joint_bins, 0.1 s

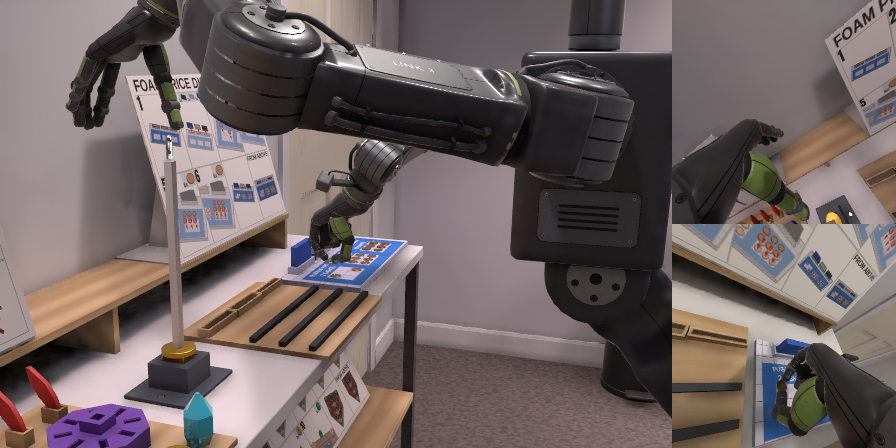R joints 80 48 -98 125 41 -94 111, 434 -203 42, -1 0 -100, 86 -51 -1, 6, tips 18 31 107, 18 60 109, 6 44 67, -10 42 60, -22 41 54. L joints 102 40 -71 91 71 -92 47, 563 191 324, 0 0 -100, -100 0 0, 96, tips 15 12 123, 21 -106 124, 4 -106 125, -13 -107 122, -28 -104 102. Torso joints 355. Base. Camera 45 958 395, 30 -93 -22, -95 -31 1

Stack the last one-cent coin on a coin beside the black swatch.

130 142 125 132 125 144 111 7 128 128 128 128 128 128 128 128 128 128 128 128 128 128 128 128 128 128 128 128 128 128 255 128 128 128 128 128 128 128 128 128 128 128 128 128 128 128 128 128 128 128
